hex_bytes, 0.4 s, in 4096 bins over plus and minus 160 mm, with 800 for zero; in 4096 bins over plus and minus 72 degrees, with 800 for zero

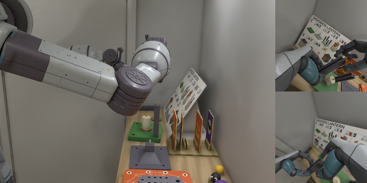R 68 329 1382, -50 75 44, 84 31 44, 27, tips 21 24 153, 22 90 154, 9 54 93. L 13 393 1436, 23 56 -80, -83 -31 -46, 20, tips 21 -36 153, 29 -76 154, 5 -77 154. Base. Camera 1414, 1 27 96, 100 -2 0

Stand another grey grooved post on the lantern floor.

80780681A800800800D457FD83A8008057C5800800800800800800800800800800F49800800800800800800800800800800800800
